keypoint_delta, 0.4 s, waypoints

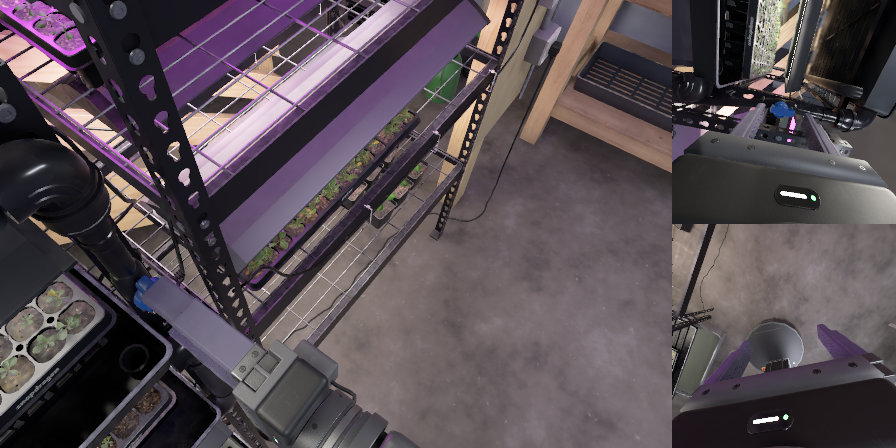R 618 592 330, 0 100 0, 99 0 14, 110. L -131 400 161, -80 0 60, 0 -100 0, 65. Camera 1660, 0 85 53, 100 0 0

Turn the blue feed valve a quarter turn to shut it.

R500500500 L483501514501539499501459499
